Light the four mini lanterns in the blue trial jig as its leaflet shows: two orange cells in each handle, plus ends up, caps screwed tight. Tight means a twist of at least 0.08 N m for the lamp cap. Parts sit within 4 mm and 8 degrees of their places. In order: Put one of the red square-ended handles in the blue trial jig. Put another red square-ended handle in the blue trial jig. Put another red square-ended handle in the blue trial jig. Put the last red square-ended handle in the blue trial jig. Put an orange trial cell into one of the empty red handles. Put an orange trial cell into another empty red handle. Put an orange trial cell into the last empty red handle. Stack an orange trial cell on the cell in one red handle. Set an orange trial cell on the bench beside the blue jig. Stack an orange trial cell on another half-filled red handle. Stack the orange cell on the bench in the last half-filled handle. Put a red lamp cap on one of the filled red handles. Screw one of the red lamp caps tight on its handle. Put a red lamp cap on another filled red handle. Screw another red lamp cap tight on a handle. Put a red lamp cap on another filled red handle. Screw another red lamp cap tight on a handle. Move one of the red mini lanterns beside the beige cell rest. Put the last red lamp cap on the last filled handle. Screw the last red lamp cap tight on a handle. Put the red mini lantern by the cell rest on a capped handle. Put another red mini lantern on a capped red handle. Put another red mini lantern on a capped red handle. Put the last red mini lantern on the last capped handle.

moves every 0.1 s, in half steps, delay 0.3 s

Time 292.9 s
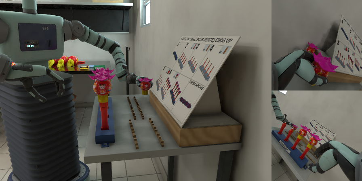C516 R443539370526589537586461534030t513518605i518560605m504561605e358484383 L511565499521519404402498478051t513493605i518429606m503429606e460522596

L446442407
L446440404
L444442405503504497500
L443440407506506498500
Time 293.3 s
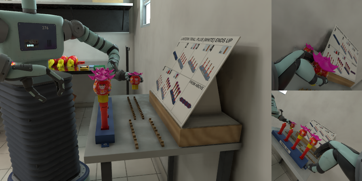C516 R443539370526589537586461534030t513518605i518560605m504561605e358484383 L497556490529511405404495471051t513493605i518430606m503429606e458528593

L440440409507508499500
L435440410510508499500e522514394
L435442413511510501500e519504388
L439452418513510499500e513500393
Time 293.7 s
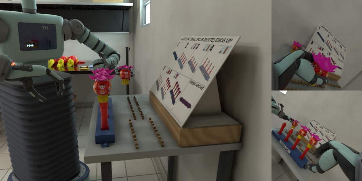C516 R443539370526589537586461534030t513518605i518560605m504561605e358484383 L486543469527513405404497472051t513493605i518430606m503429606e462537575

L445466428511510498500e505496405
L461486452507508499500
L480502477506504500500
L492506494503502500500
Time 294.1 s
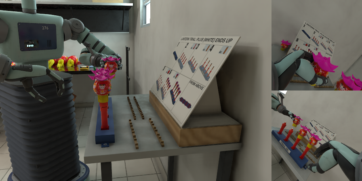C516 R443540370526589537586461534030t513518605i518560605m504561605e358484383 L472532449521521404402499478051t513492605i518430606m503429606e466539552

hold
hold
hold
hold
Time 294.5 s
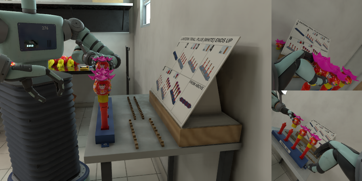C516 R443540370526589537586461534030t513518605i518560605m504561605e358484383 L466532441518525405402500482051t513492605i518430606m503429606e465539543

hold
hold
L500496506
hold
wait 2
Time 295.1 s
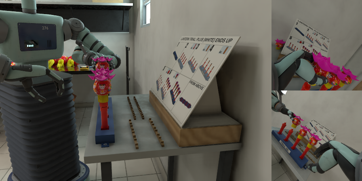C516 R443540370526589537586461534030t513518605i518560605m504561605e358484383 L466532441517525405402500482051t513492605i518430606m503429606e465540543

L500502500503498500500
L500508500504498499500
L500508500504498499500
L500508503
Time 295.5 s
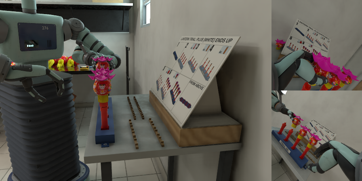C516 R443540370526589537586461534030t513518605i518560605m504561605e358484383 L467532441518525405402500482051t513492605i518430606m503429606e465539543

L500508503
L500510503
L498508501
L498506501
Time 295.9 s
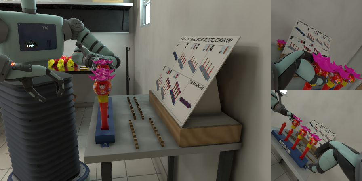C516 R443540370526589537586461534030t513518605i518560605m504561605e358484383 L467535441519528406402501481051t513492605i518430606m503429606e465540542

hold
hold
hold
L498502504
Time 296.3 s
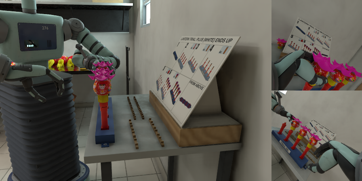C516 R443540370526589537586461534030t513518605i518560605m504561605e358484383 L467537441519528406402501481051t513492605i518430606m503429606e464541543

L498506504
L498506501500498497500
L498506501
L497504503
L500502503t501491499i499505499m501504499
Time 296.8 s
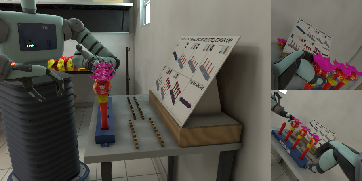C516 R443540370526589537586461534030t513518605i518560605m504561605e358484383 L467538441519528406402501481051t513492605i518430606m503429606e463542543

L500500503t500497500i500502500m500501500
Lt500501500i500499500m500499500
Lt500501500i500499500m500499500
Lt500502500i500498500m500498500
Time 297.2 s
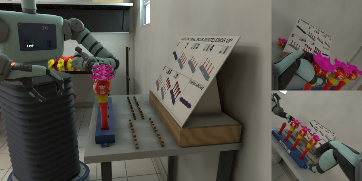C516 R443540370526589537586461534030t513518605i518560605m504561605e358484383 L467540441520528406402502480051t513493605i518430606m503429606e463542543

Lt500502500i500498500m500497500
Lt500506500i500493500m500494500
Lt500509500i500490500m500490500
hold
Lm501495500
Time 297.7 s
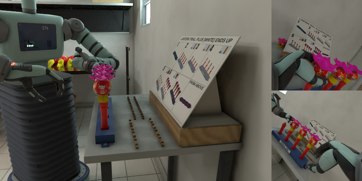C516 R443540370526589537586461534030t513518605i518560605m504561605e358484383 L467540441520528406402502480057t513495605i518427606m503426606e463542543

L498496504
L498492515
L495488531
L495484549500498500500
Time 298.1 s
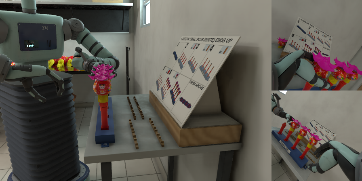C516 R443540370526589537586461534030t513518605i518560605m504561605e358484383 L467540441520528406402502480075t513504605i518417606m503417606e463542543

L501484565498494501500t500498500i500502500m500502500
L533502575498484501500i500501500m500500499
L567522577499472498500t500494501i500503501m500501500
L587536578499468498500t500498500i500502500m500503500e500488564
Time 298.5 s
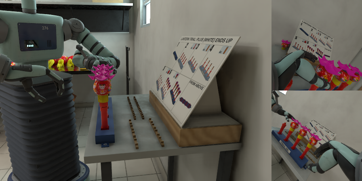C516 R443540370526589537586461534030t513518605i518560605m504561605e358484383 L466537449521528406402502479075t513504605i518417606m504417606e463542548

L597540578497468500500t500497500m500502500e503480561
L601540579497470500500t500501499i500499499
L601540579500474500500t500500499i500499500m500501500
L602536581500478500500t500502500
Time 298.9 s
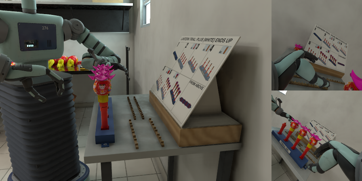C516 R443539370526589537586461534030t513518605i518560605m504561605e358484383 L482543466539527412408501460068t513500605i518420606m504419605e463541563

L602536581499478498500i500501500
L601538582499480498500e502472538
L601538582498482501500
L601538579498484501500
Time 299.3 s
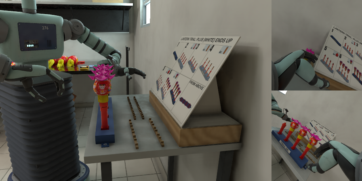C516 R443539370526589537586461534030t513518605i518560605m504561605e358484383 L505552484554526420417501444068t513501605i518419606m504420605e463535577

L601538577500486500500
L598538564500490500500
L590534546500492500500
L565524520
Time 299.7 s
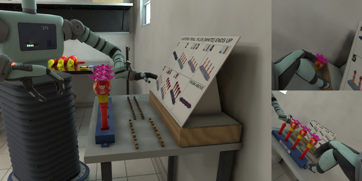C516 R443539370526589537586461534030t513518605i518560605m504561605e358484383 L528561502564525427424500434069t513501605i518421605m504420605e463529584

L537514500
L515504493
hold
hold
